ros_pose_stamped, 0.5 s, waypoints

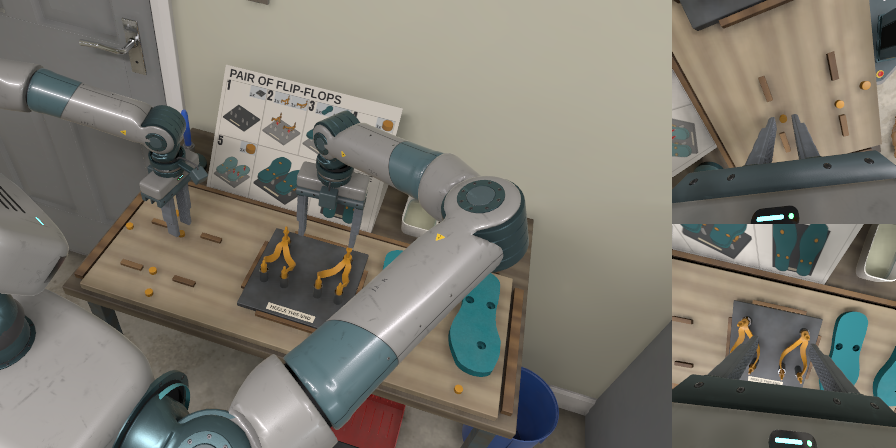R 631 -119 123, 2 1 -100, 20 -98 0, 94. L 552 197 56, 0 0 -100, -100 3 0, 30. Base. Camera -87 -398 978, 64 24 -73, 43 -90 9
right_pose: {position: {x: 0.6306, y: -0.1189, z: 0.1225}, orientation: {x: -0.995, y: -0.102, z: -0.009, w: 0.003}}
right_gripper: {position: 0.0943}
left_pose: {position: {x: 0.5517, y: 0.1968, z: 0.0562}, orientation: {x: -0.698, y: 0.716, z: -0.002, w: 0.001}}
left_gripper: {position: 0.0296}
base: {forward: 0.0000, left: 0.0000, turn_left: 0.000}

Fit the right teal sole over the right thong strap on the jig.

right_pose: {position: {x: 0.6267, y: -0.2946, z: 0.0648}, orientation: {x: -0.990, y: -0.138, z: 0.000, w: 0.000}}
left_pose: {position: {x: 0.5515, y: 0.1962, z: 0.0563}, orientation: {x: -0.698, y: 0.716, z: -0.001, w: 0.001}}
base: {forward: -0.0001, left: 0.0001, turn_left: 0.000}
